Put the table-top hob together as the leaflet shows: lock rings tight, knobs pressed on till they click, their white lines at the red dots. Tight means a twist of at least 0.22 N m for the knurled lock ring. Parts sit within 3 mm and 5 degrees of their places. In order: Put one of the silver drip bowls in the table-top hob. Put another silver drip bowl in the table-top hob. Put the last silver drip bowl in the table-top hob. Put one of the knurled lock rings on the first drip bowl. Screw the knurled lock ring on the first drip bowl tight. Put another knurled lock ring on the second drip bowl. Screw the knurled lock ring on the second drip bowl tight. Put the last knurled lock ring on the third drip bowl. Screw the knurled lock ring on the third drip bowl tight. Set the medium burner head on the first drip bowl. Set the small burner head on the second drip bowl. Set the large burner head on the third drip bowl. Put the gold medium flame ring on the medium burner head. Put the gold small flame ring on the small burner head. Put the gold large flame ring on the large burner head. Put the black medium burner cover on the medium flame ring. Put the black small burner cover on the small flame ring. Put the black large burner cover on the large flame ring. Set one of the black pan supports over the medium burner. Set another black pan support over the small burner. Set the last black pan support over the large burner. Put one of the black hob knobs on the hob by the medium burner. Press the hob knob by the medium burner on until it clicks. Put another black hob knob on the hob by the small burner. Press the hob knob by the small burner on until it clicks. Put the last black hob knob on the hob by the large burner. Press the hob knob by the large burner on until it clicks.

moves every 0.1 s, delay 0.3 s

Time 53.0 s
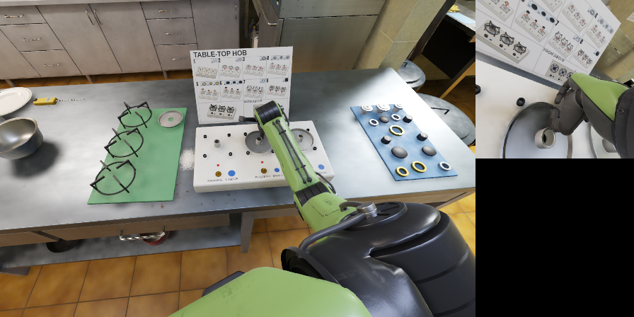C554 R523654393500600500519500598007t517530605i518563608m507543571r490540563e548620302 E474554

R500455497501504500500t502493502
R500446499500505500500t502496501m500500501
R498444504t501505499
R494449509t500507498
R487463516499496500500
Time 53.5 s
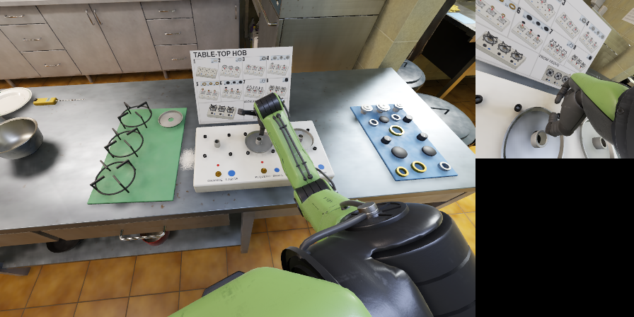C554 R523640393500600501524499597015t518524607i518563608m507544574r490540566e548617307 E474554

R482479520499493500500t500503500
R487491513500495500500
Rt500501501
R500500500
hold
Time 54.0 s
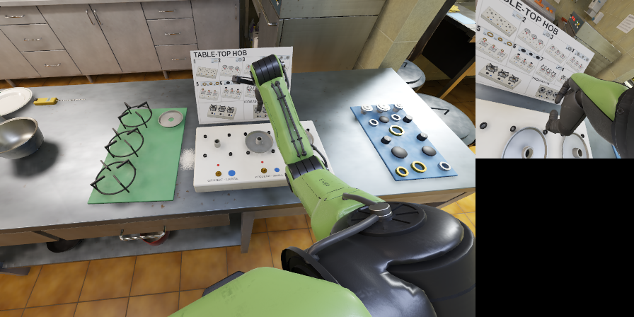C554 R517621399500600499520501598008t518530606i518563608m507544574r490540566e540608317 E474554

hold
hold
Re499503502
R500499500e499505504
Re498507505
